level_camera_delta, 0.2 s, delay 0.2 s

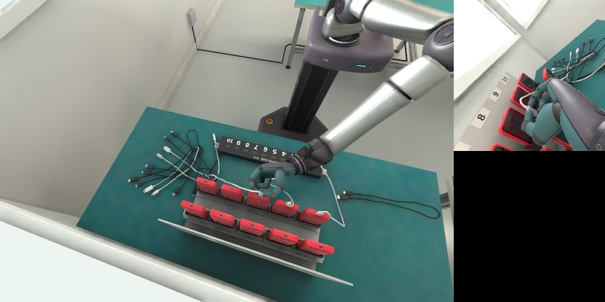R 58 582 149, -45 7 -89, -89 5 45, 1, tips 18 35 105, 18 56 109, 7 45 63, -10 43 56, -22 42 51. Base. Camera 754, -5 89 45, 100 6 0

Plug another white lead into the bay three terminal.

R498508500496504508499t500508496i502489493m500500500r500500500l501500501 B500500500
